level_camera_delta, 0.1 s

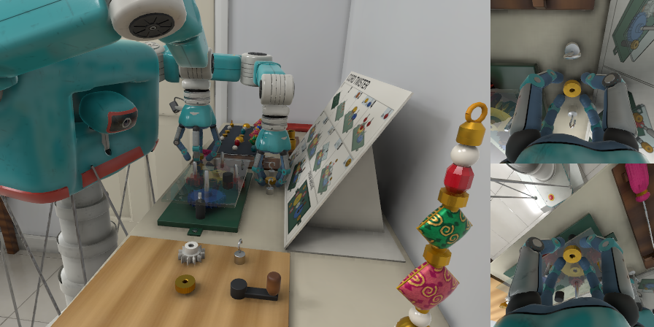R -106 249 727, 0 100 0, 100 0 4, 35, tips 0 -24 123, 24 0 123, 0 24 123, -24 0 123. L 71 300 720, 0 100 0, 78 0 62, 39, tips 0 27 123, 26 0 123, 0 -26 123, -26 0 123. Base. Camera 314, 1 34 94, 100 -3 0

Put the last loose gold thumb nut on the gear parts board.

R500500501500557500500t500500500i500500500m500500500r500500500 L500500500500500500501t500499500i500500500m500500500r500500500 B500500500
